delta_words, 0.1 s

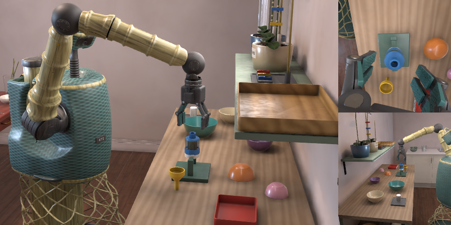R 91 549 1687, 1 100 0, 89 -1 -45, 84. Camera 758, 0 29 96, 100 0 0

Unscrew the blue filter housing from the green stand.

R down 6 tipaway 0
